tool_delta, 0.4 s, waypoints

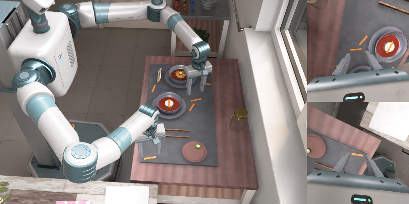R -29 1187 776, 0 100 -1, -98 0 -20, 64. L 202 1174 1143, -1 100 0, -94 -1 -34, 62. Base. Camera 1255, -1 74 67, 100 1 0

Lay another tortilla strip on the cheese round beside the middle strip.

R500500500 L498490559501500506500
